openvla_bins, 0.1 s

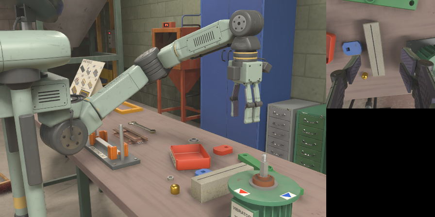R 224 15 936, 2 97 24, 41 21 -89, 64. Base. Camera 469, -2 -97 -23

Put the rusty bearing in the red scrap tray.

128 132 109 128 129 128 135 128 128 128
